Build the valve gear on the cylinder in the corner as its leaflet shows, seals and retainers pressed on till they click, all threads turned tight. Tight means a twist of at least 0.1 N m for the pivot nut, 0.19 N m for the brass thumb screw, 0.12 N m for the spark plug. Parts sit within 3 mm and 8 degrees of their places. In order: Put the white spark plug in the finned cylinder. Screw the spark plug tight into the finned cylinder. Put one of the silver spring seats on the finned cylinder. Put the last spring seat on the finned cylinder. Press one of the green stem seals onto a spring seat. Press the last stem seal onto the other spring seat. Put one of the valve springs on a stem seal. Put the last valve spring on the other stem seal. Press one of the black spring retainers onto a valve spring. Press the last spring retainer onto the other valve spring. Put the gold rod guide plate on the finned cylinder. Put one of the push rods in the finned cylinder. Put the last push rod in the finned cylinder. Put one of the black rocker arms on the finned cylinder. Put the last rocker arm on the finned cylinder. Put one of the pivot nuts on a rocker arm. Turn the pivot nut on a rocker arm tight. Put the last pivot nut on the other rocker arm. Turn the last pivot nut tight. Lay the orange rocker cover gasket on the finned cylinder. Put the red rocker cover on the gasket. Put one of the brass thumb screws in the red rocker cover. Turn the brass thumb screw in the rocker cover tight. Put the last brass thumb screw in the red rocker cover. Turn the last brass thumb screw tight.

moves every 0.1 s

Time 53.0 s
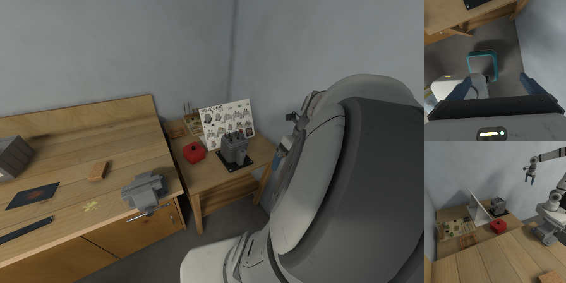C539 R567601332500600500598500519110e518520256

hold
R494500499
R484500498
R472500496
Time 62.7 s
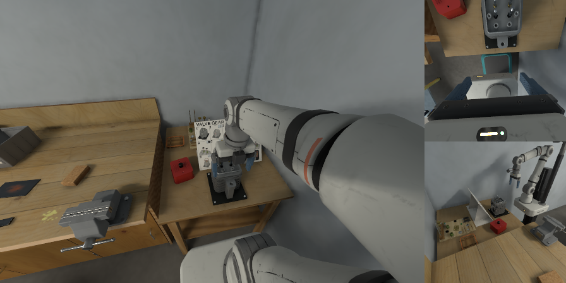C539 R514601326500600500598500519110e531524237

hold
hold
hold
R500498500 B500500500
R500492500e500492500
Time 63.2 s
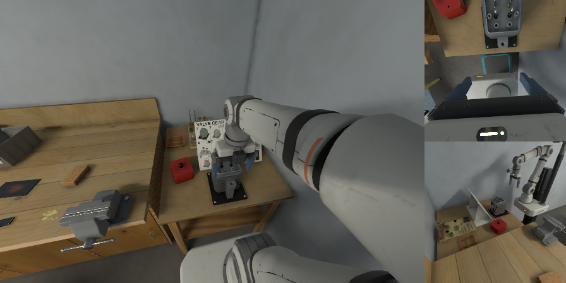C539 R514600326500600499598500519110e531524237

R500484500e500483500
R500477500e500478500
R500473500e500479499
R500475500e500479499
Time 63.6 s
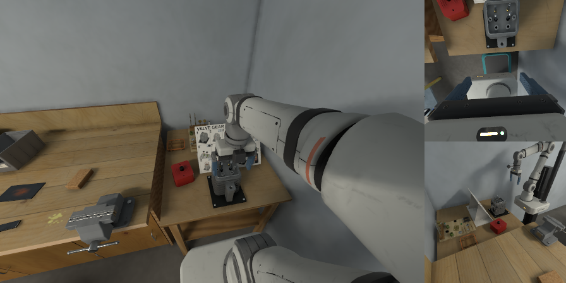C539 R514599327500600500598500519110e531525237

R500478500e500479500
R500480500e500479501
R500485500e500479501
R500493500e500486501
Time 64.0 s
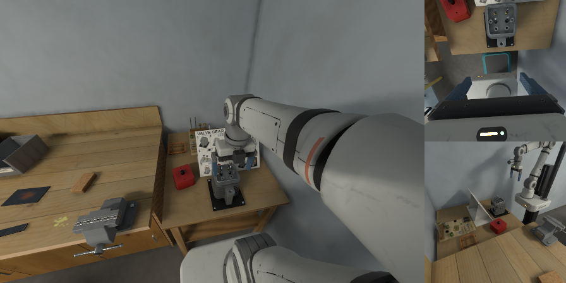C539 R514600326500600499598500519110e531525237

hold
hold
hold
hold
hold
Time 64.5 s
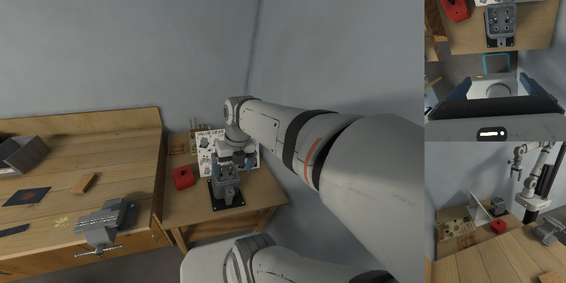C539 R514601327500600500598500519110e531524237

B507500498
B518500494
B529500490
B538500486
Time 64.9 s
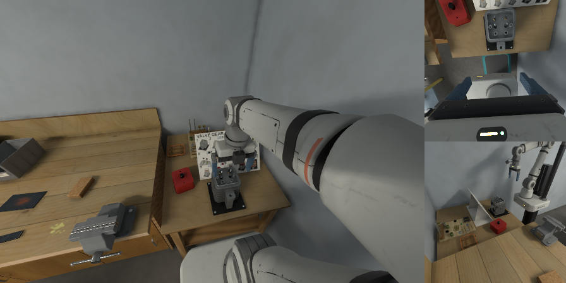C539 R513601327500600500598500519110e531524238

B544500484
B546500482
B542500482
B535500484
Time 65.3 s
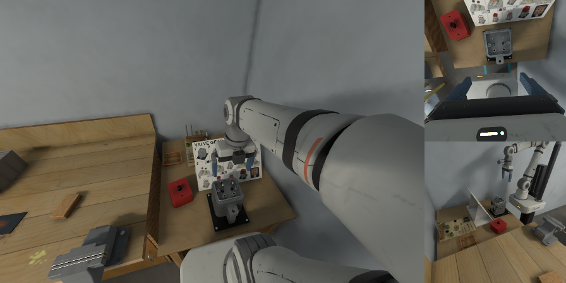C539 R514601326500600499598500519110e531524237

B524500489
B512500494
hold
hold
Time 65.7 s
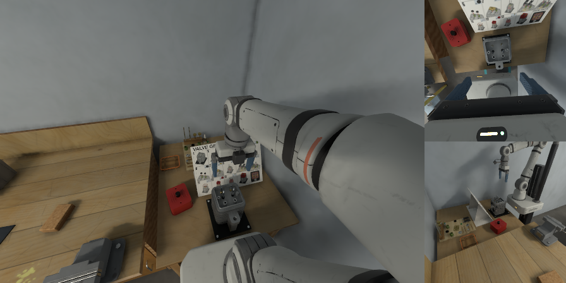C539 R514601327500600499598500519110e531524237

hold
hold
hold
hold
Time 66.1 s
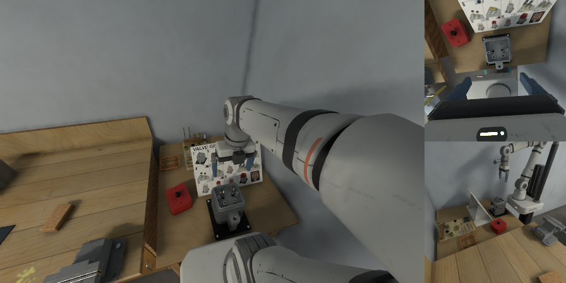C539 R514601327500600500598500519110e531524237

hold
R498501510500503500460 B500500500
R496501520500507501460
R493501534500514501460
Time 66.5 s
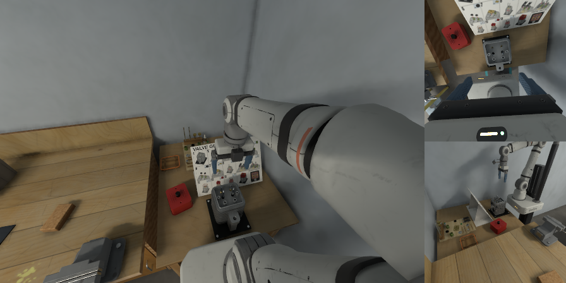C539 R513601331500600500599501514101e530523242

R491501543500520502460
R489501553500526502460
R488502561500530503460
R486504565501532504460
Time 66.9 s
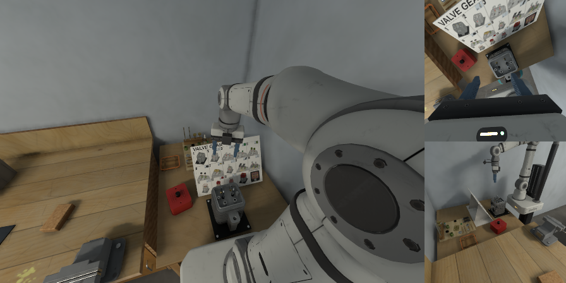C539 R509601352497600500598503479065e526519263

R486506564502533504466
R486508563502533505500
R486509564502533506500
R487512564502533506500
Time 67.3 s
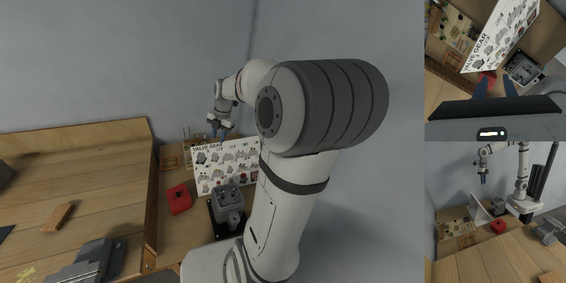C539 R503605379491599505576510436031e522521288

R487514563502533506500
R487515563502533507500
R487517563502533508500
R487519562502532509500
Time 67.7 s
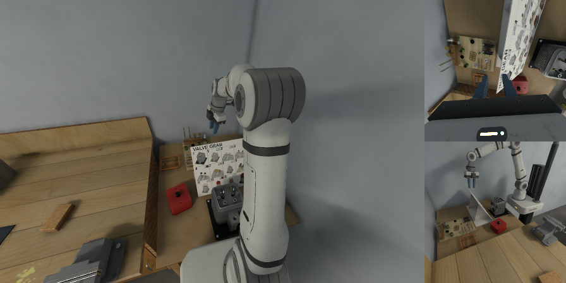C539 R498611405486598512537516408031e519528310

R487521561502531509500
R488523560503531510500
R488525560503531511500
R488526559503530511500
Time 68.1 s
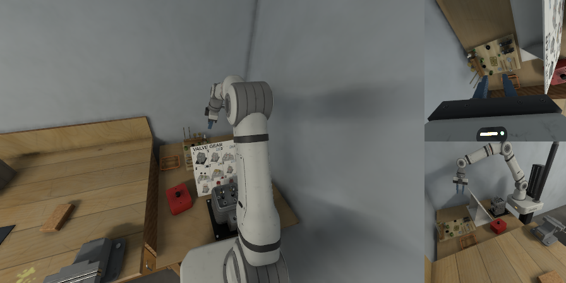C539 R493621431480595522491521403031e517540329

R488528558503529512500
R488530557503528513500
R489532556503528514500
R490534555503527514500
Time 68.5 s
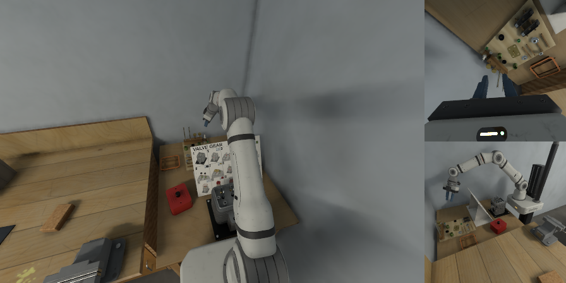C539 R488634455475590534449518416031e515557346

R490536554504526515500
R490538552505525515500
R491540548505523515500
R493537539504518513500
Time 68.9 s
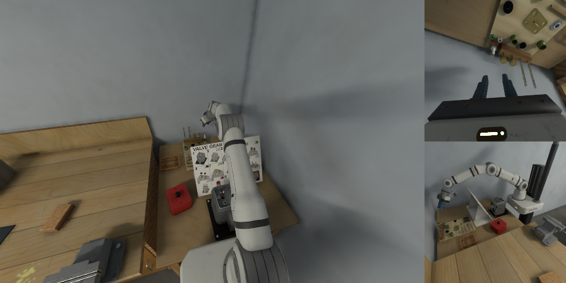C539 R485650477471583548420507441031e514579359

R495532529503513510500
R497525517503508506500
R498519508502504503500
R500510502
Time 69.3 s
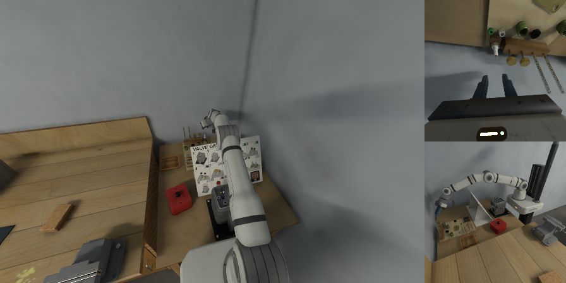C539 R483662485470578554412500452031e513593364

hold
hold
hold
hold
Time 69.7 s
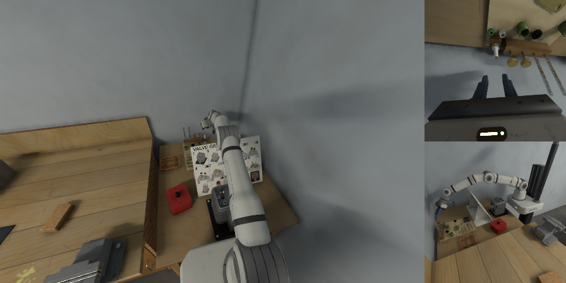C539 R484663485470578555412500452031e513593364

R497506498501500500500
R495514497
R496522497
R499526499
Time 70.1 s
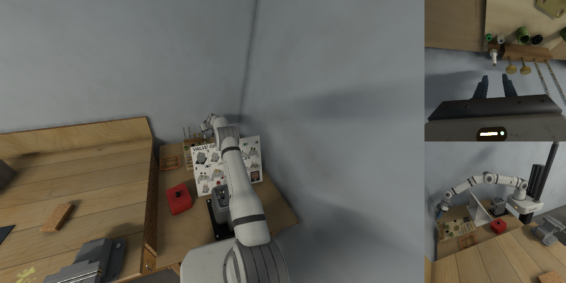C539 R482670484470578555412500452031e513594364

R500524500
R500519500
R500513500
R500510500
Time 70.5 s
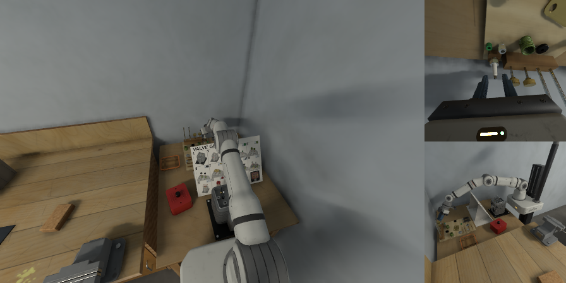C539 R482677485470578556412500452031e512599365

R500508499
R500505499
hold
R500500500
R500500500500500500469
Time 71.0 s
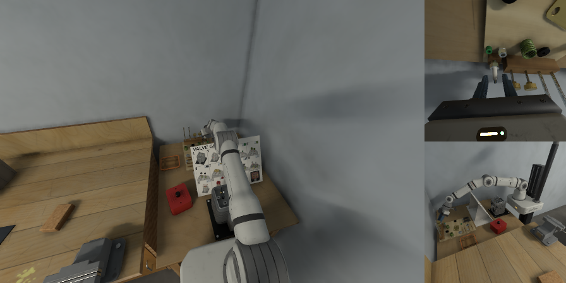C539 R482679484470577556412500452031e512601366

hold
hold
hold
hold
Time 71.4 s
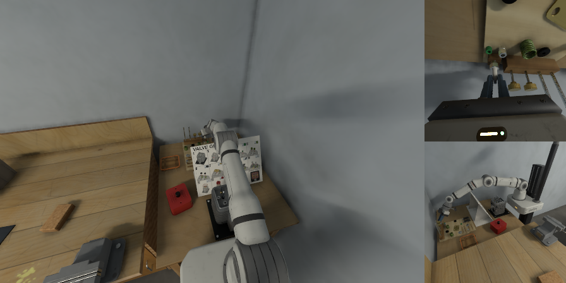C539 R482679484470578555412500452010e512601366

hold
hold
hold
R500490500
R501479499500499500500
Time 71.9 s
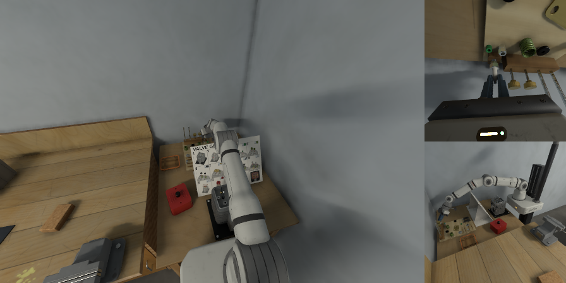C539 R482677484470578555412500452010e512600365

R505467494501497499500
R510461487501494497500
R515453477501491495500
R518449469502488494500
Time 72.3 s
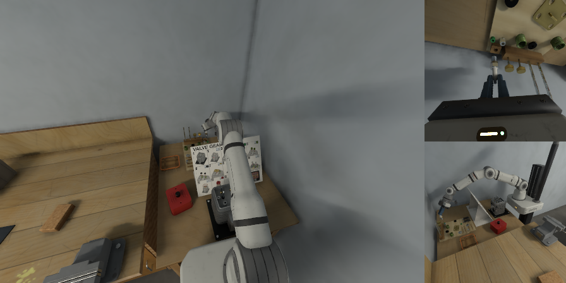C539 R486660477468578554418506443010e515584361

R519448463502487494500
R518450460501486494500
R516452458501486494500
R515454456501486495500
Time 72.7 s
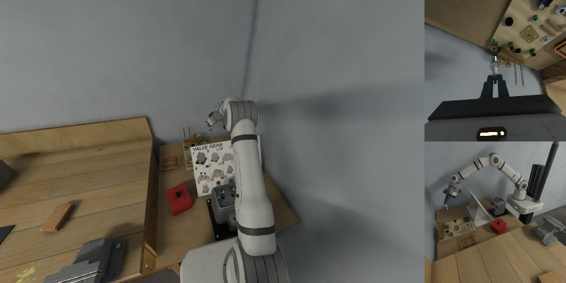C539 R493639461465579550431514429010e520559348

R513456453501486496500
R512458452500487496500
R512461449500487497500
R511463447500487498500
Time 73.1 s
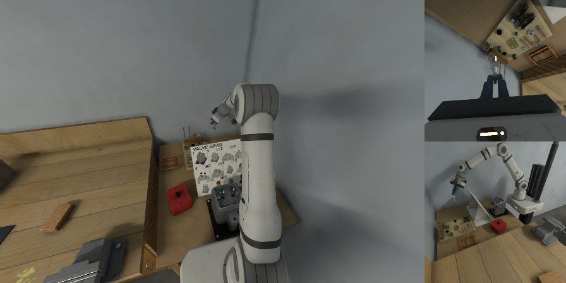C539 R498624443460580545445518419010e524541331

R510467444499487499500
R509470443499487499500
R509475441499488500500
R509479439498488500500
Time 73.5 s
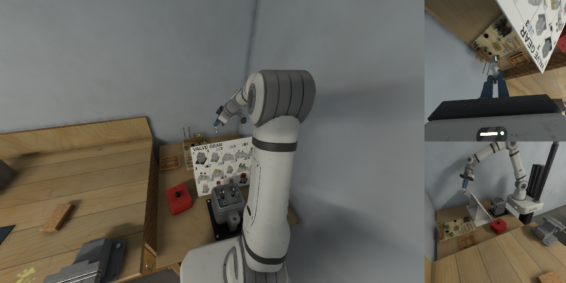C539 R502610416453581536462519409010e527529311

R509484437497489501500
R509489436497490502500
R509496435497490502500
R510501435496491503500
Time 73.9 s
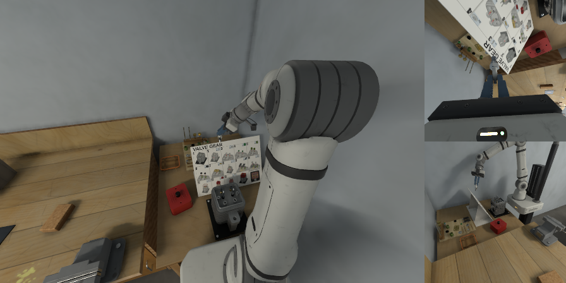C539 R505606389447580526475515404010e527522291

R510506436495492503500
R510511437494493503500
R510518439494494503500
R511522443494495504500
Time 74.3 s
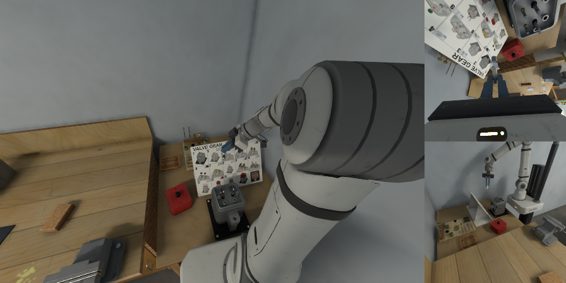C539 R509612363441579516483507402010e527519276

R510523452494496503500
R508522463495497502500
R506520475496498501500
R504516485
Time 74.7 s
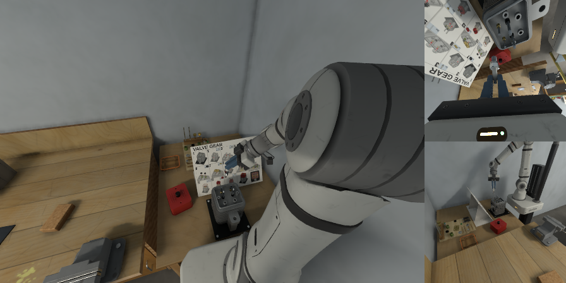C539 R512621349438578509487501401010e526519272

R502509493
hold
hold
hold
B497500500
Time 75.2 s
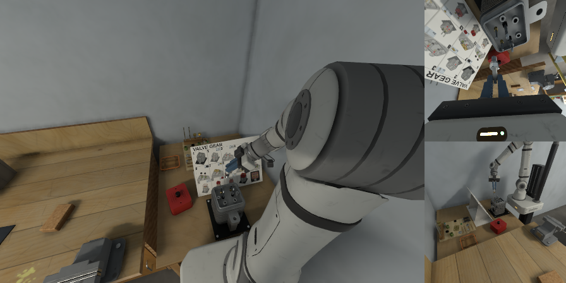C539 R513622348438578509487501401010e527519273

B489500500
R501500498500500501500 B478500500
R501499497 B467500500
B459500500
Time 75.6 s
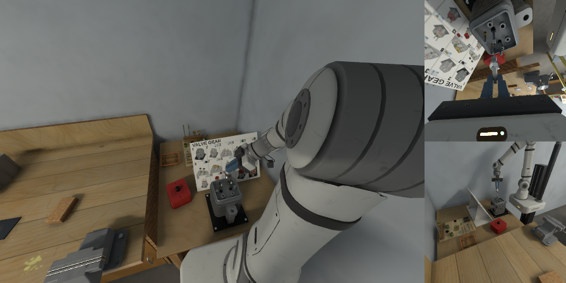C539 R513623347437577508487500401010e526519275

B455500500
B453500500
B455500500
B461500500
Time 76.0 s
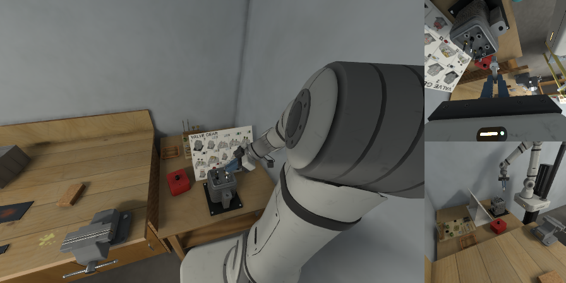C539 R513622348437577509487500401010e526519276

B470500500
B481500500
hold
hold
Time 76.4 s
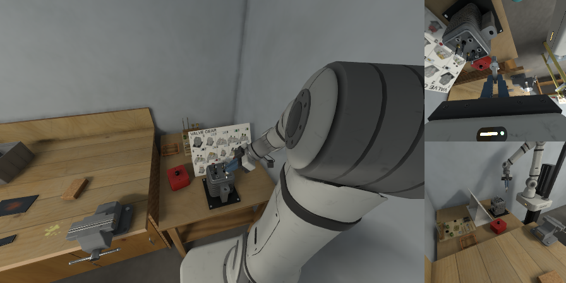C539 R513622347437577509487500401010e527519273

hold
hold
R500508500
R500518501
